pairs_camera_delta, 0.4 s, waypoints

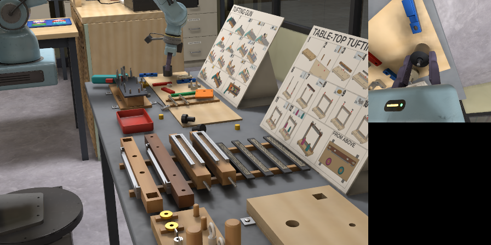R -62 -222 1917, -17 93 33, -1 -34 94, 35. Base. Camera 1218, -4 -94 -33

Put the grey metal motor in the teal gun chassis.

position x=-20 y=-31 z=-34 rotation rx=+0.4 ry=+8.0 rz=+2.8 grip=-10
